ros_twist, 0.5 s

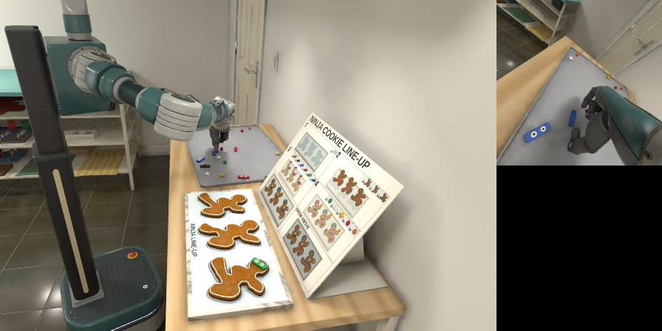R 436 -169 25, -1 1 -100, 38 93 0, 27, tips 16 18 107, 16 76 108, 6 44 74, -10 40 66, -21 39 59. Base. Camera -67 -1187 554, 48 74 -46, 85 -52 5

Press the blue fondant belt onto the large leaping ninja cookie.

twist: {linear: {x: -0.001, y: 0.008, z: -0.040}, angular: {x: 0.00, y: 0.00, z: 0.00}}
gripper: {position: 0.027}
thumb: {thumb_x: 0.000, thumb_y: 0.000, thumb_z: 0.000}
index: {index_x: 0.000, index_y: 0.000, index_z: 0.000}
middle: {middle_x: 0.000, middle_y: 0.000, middle_z: 0.000}
ring: {ring_x: 0.000, ring_y: 0.000, ring_z: 0.000}
little: {little_x: 0.000, little_y: 0.000, little_z: 0.000}
cmd_vel: {linear: {x: 0.000, y: 0.000}, angular: {z: 0.000}}
